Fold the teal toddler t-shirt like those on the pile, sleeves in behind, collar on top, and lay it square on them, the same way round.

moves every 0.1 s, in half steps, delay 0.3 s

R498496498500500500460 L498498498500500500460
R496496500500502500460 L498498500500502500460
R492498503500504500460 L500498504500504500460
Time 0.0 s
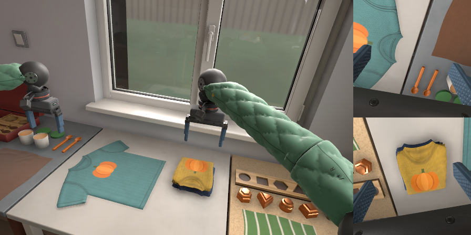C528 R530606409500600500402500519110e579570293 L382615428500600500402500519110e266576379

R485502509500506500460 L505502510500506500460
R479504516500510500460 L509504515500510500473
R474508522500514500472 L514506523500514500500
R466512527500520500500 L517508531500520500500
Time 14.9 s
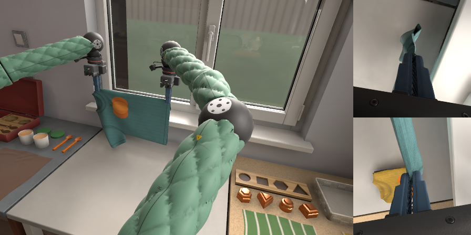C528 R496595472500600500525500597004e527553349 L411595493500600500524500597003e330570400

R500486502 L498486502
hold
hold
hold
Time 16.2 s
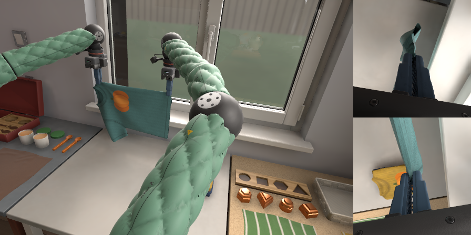C528 R496590474500600500524500597004e524552350 L411589495500600500524500597003e334568400

R491528463506500499500 L489528465506500498500
R490534457508500499500e535508481 L490534459506500498500
R492536454508500499500 L490536455508500497500
R490534455508500499500 L492536454508500499500e458520498
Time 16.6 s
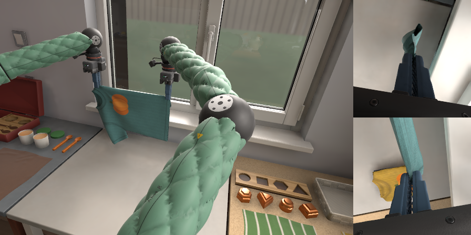C528 R495594469501600504525496597004e531552345 L410594490501600504524496597003e323571400

R490538455508500497500 L490538455508500499500
R492538454508500497500 L490538455506500498500
R492534456508500499500 L490536457506500498500
R490534457508500499500 L490536457508500497500
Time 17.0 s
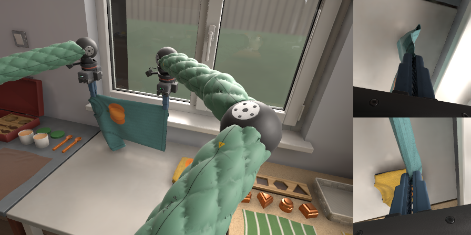C528 R493603460502599510525490596004e541551336 L408603481501599510524490597003e310574398

R490536457508500499500 L490536455508500497500
R490536457508500499500 L490534457508500497500
R491532461508498499500e517510489 L493532460506500499500
R493524468506498499500e510508495 L493526468506502499500
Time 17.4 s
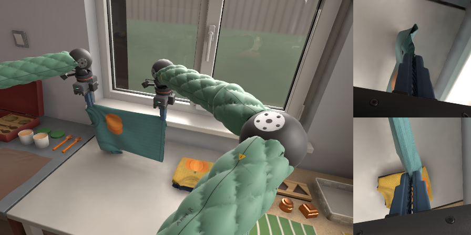C528 R492611451503599516525484596004e549553329 L407611472503599516524484596003e299578396

R496516478 L494518478
R497510484502500500500 L497510486502500498500
L497502492
hold
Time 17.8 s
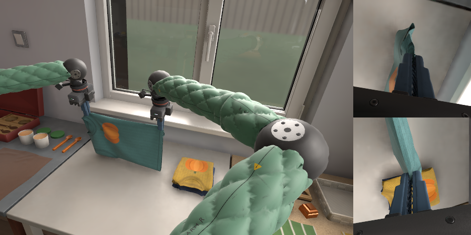C528 R491617445504598520524480595004e554553325 L405617466504598520524480595003e293581395

hold
hold
hold
hold
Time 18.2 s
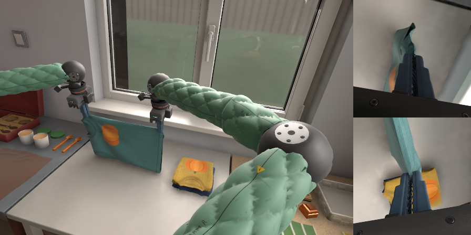C528 R490618444504598520524479595004e554554324 L405618465504598520524479595003e292582395

hold
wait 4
R498498496 L498498496e512498505
R497502492502500498500 L498502494502500500500e506502503
R497506486504500498500 L497504488504500500500
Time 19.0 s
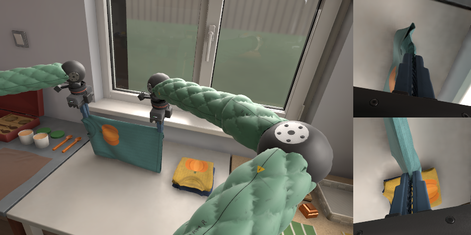C528 R490618444504598520524479595004e554554324 L405618465504598520524479595003e292582395

R495508482 L495512482504500500500
R494514476506500499500 L494516476506500498500
R494520472508500497500 L494520472508500497500
R491524467508500497500 L491524467508500497500
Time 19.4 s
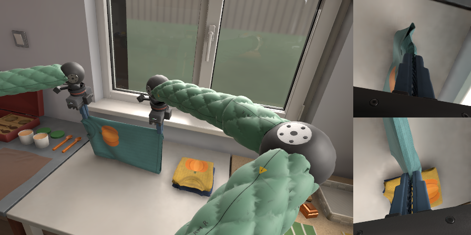C528 R490620442505597522523478595004e555554323 L405620463504597522524477594003e290581394

R489528461510500497500 L489528461508500497500
R489532459510500497500 L489532459510500497500
R490536455510500497500 L488534455512500497500e473518490
R488536455512500497500e513510489 L488536455512500497500
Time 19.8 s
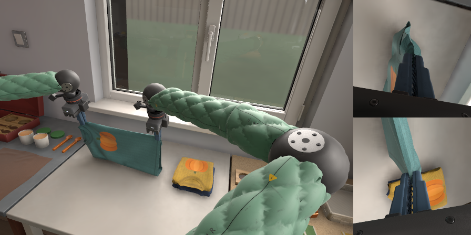C528 R488625435506596528523471593004e559555318 L403625456506596528523472593003e284584392

R490534455512500497500e513510489 L488534455510500497500
R488534453512500497500e513512491 L488536453510500497500
R488536453512500497500e513516491 L488538453512500497500
R490536455512500497500e511516493 L488536455512500497500
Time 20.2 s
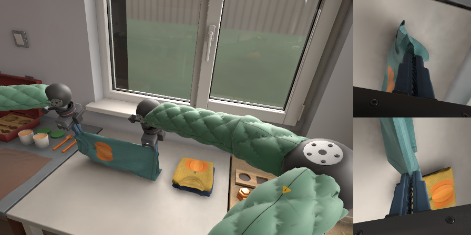C528 R486633426509593536522463590004e564556313 L401633447508593536523463590003e276587389

R490536455510500497500e510516495 L488534455512500497500
R488534455510500497500 L488534455512502497500
R488534455512502497500 L488536455510502497500
R488536453512500497500e516532501 L488538455510500497500
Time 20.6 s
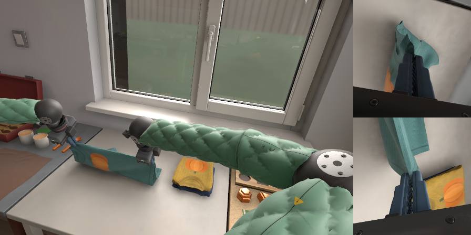C528 R483642416511589544521455586004e567559309 L398642437510589545522454586003e270591386

R488536455512500497500e522554504 L490536455512500497500
R490536455512500497500e520554504 L488534455512500497500
R490538455512500497500 L488536455512500497500
R488534455512500497500 L488536455512500497500
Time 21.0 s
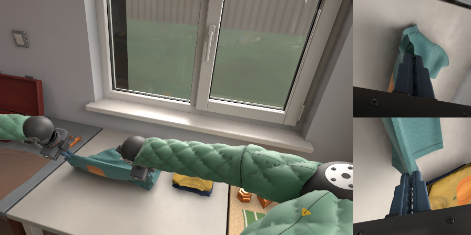C528 R481649407513585551521448583004e571565307 L396649429512585551521448583003e265596384

R488536455512500497500 L488536453512500497500
R488534457510500497500 L488534455510500497500
R490532459510500497500e499522512 L490532459510500497500
R491528463510500497500e501522512 L491528465510500497500
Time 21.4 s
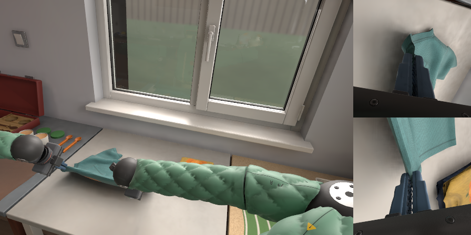C528 R479658398514580558520440578004e574572306 L394658419514580558520441578003e261601382

R491524469508500497500e509538509 L492524471508500497500
R494518474506500498500e509548509 L494518476506500498500
R496512480e508542505 L496514480504500498500
R497508486504500500500 L497506486504500500500
